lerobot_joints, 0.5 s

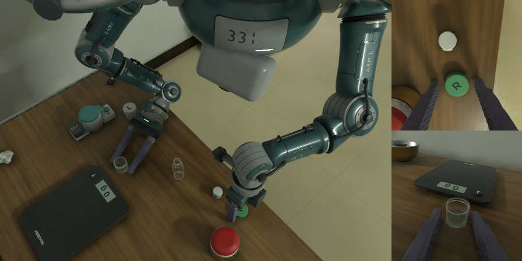R joints 0 43 -92 96 -59 -101 -45, 203 -284 14, 84 -44 -32, -46 -89 0, 46. L joints 40 8 -67 83 39 -93 114, 299 21 18, 0 0 -100, -78 62 0, 54. Torso joints 562. Camera 606 -47 791, -56 -6 -83, -9 100 -2
{"right_j1.pos": -0.2, "right_j2.pos": 43.5, "right_j3.pos": -92.0, "right_j4.pos": 96.1, "right_j5.pos": -58.7, "right_j6.pos": -100.6, "right_j7.pos": -44.6, "right_grip.pos": 57, "left_j1.pos": 40.0, "left_j2.pos": 8.4, "left_j3.pos": -67.2, "left_j4.pos": 82.9, "left_j5.pos": 39.4, "left_j6.pos": -92.9, "left_j7.pos": 114.1, "left_grip.pos": 67, "t1.pos": 562.1}

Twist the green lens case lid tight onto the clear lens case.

{"right_j1.pos": -0.1, "right_j2.pos": 43.6, "right_j3.pos": -92.1, "right_j4.pos": 96.0, "right_j5.pos": -58.8, "right_j6.pos": -100.4, "right_j7.pos": -44.5, "right_grip.pos": 7, "left_j1.pos": 40.0, "left_j2.pos": 8.6, "left_j3.pos": -67.3, "left_j4.pos": 83.0, "left_j5.pos": 39.5, "left_j6.pos": -92.7, "left_j7.pos": 113.7, "left_grip.pos": 5, "t1.pos": 562.1}
